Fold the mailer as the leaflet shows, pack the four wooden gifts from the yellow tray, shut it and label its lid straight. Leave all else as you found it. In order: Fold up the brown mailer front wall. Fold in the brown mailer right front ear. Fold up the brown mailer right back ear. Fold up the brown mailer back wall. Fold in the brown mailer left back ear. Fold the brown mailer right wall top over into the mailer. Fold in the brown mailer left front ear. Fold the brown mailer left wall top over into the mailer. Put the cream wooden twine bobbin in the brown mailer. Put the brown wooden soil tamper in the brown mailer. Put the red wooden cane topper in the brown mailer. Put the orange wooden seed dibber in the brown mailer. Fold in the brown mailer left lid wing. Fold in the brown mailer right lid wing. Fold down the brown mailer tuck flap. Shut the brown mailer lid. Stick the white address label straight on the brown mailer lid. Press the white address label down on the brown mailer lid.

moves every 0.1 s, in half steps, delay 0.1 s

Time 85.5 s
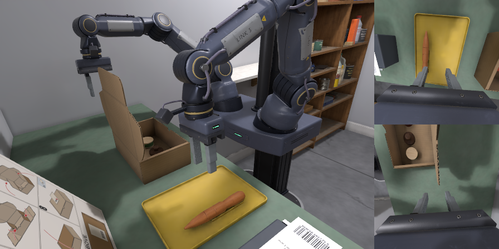C525 R416560446502599489418496444043e470507508 L509584353507599489445513582046e564490398

L527516446496500497500
L515506472
L506502491498500500500
hold
hold
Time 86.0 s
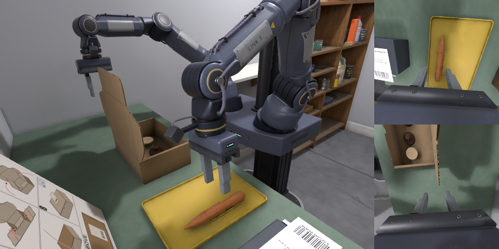C525 R416560446502599489418496444043e470507508 L513586345509599487445515582046e564492395

L502522502
L502548502
L504566501
L502566500
L502560502
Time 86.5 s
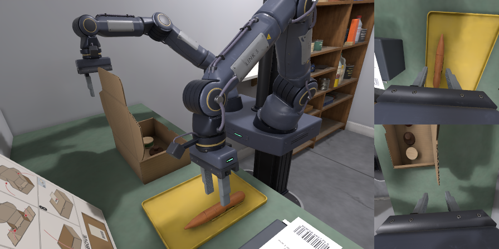C525 R416560446502599489418496444043e470507508 L513598345509599488445515582046e559496392

L502546502
L502526500
L502508500500502500500
hold
L502496502500500502460
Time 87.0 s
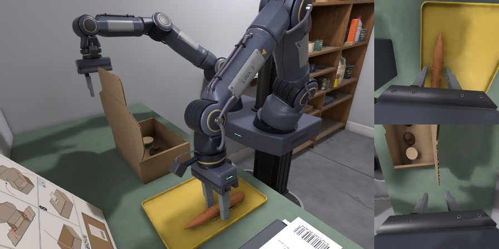C525 R416560446502599489418496444043e470507508 L513605345509599488446515583046e557498391

L502498502498500502460
L502498500498500500460
hold
hold
hold
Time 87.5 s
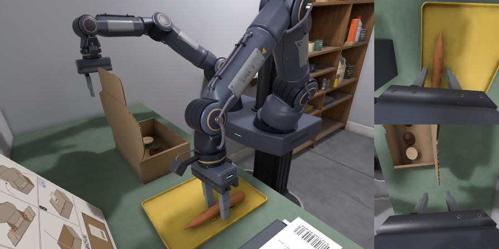C525 R416560446502599489418496444043e470507508 L513605345509599487446516582046e557498391

hold
L502500502500500500464
hold
hold
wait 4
L500474500
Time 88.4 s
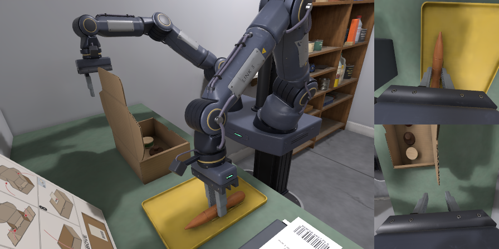C525 R416560446502599489418496444043e470507508 L513605345509599487446516582024e557498391

L500448502500502500500
L499422504500508502500
L497414506498514502500
L492436509498524500500
L490466514496532499500
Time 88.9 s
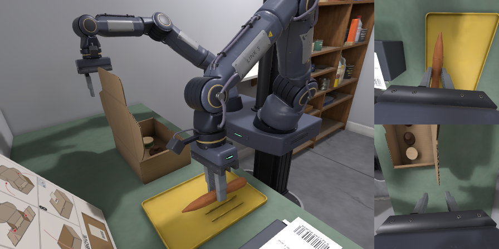C525 R416560446502599489418496444043e470507508 L512589346507599485451516586024e564492395

L490486514496536501500
L490490514494538501500
L489490516494538501500
L487490516496536501500
L489490516496536501500
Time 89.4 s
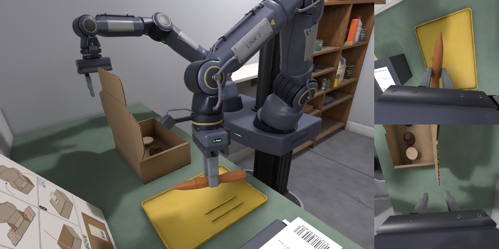C525 R416560446502599489418496444043e470507508 L509586350501598480482520596024e568489397

L490490514496536501500
L489488516494538501500
L487490516494538501500
L487490516496538501500
L489490516496538501500
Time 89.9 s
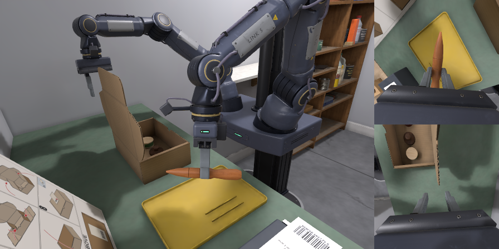C525 R416560446502599489418496444043e470507508 L506583353492597476515525596024e572488398

L489490516496538501500
L489488518494538501500
L489488516494536501500
L489490518496536501500
L487490516496538501500
